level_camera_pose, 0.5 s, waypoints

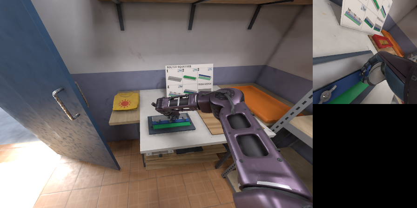R 95 497 467, 0 100 1, 77 0 64, 4, tips 2 26 103, 15 50 105, 5 36 60, -8 35 53, -18 33 48. Base. Camera 551, 0 62 78, 100 0 0
R524624367500600501577500564004t500500500i500500500m500500500r500500500l500500500 B500500500

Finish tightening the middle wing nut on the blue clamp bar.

R524623366500600500519500598012t510496501i497507501m500500502r500500502l500500501
